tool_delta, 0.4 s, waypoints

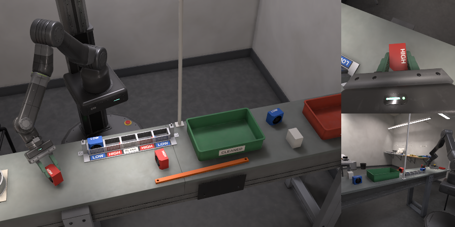R -488 1286 996, 47 74 -48, -72 0 -70, 39. Base. Camera 2097, 0 69 72, 100 1 0

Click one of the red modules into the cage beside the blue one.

R565478438466510534490
